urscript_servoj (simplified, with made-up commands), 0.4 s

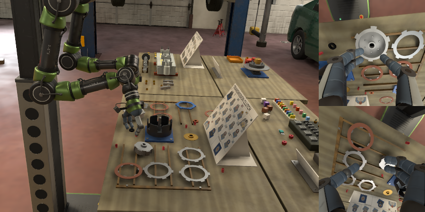R joints -6 -21 127 -36 -88 -119, 358 -256 994, 1 0 -100, -50 86 0, 52, tips 0 -35 133, 12 34 134, -12 34 134. L joints -9 -21 119 -40 -96 -96, 334 250 947, 0 0 -100, 17 99 0, 37, tips 0 28 146, 12 -26 147, -12 -26 147. Torso joints 781. Base. Camera 419 -1490 1650, 3 92 -40, 100 -1 5
right: servoj([-0.1052, -0.3602, 2.2140, -0.6255, -1.5273, -2.0690])
right: rq_move(149)
right: set_thumb([0.000, -0.035, 0.133])
right: set_index([0.012, 0.034, 0.134])
right: set_middle([-0.012, 0.034, 0.134])
left: servoj([-0.1645, -0.3644, 2.0770, -0.7025, -1.6780, -1.6681])
left: rq_move(180)
left: set_thumb([0.000, 0.028, 0.146])
left: set_index([0.012, -0.026, 0.147])
left: set_middle([-0.012, -0.026, 0.147])
set_torso([0.781])
set_base([0.000, 0.000, 0.0000])

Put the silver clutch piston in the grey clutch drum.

right: servoj([-0.0051, -0.3180, 2.1509, -0.5932, -1.4549, -2.1364])
right: set_thumb([0.000, -0.036, 0.133])
left: servoj([-0.1595, -0.3581, 1.9307, -0.6975, -1.5676, -1.5802])
left: set_index([0.012, -0.027, 0.147])
left: set_middle([-0.012, -0.027, 0.147])
